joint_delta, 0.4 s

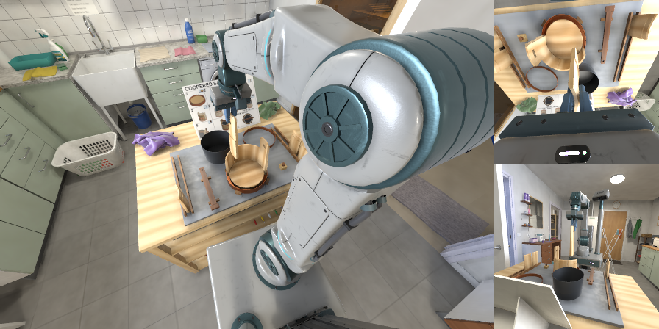R joints -17 -4 -12 109 0 62 -2, 471 31 1209, 24 3 -97, -12 99 0, 9. Torso joints 543. Base. Head -18 51. Camera -4 126 1549, 60 -20 -78, -31 -95 0

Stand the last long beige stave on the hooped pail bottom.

R465473564610475421612491 B500500500
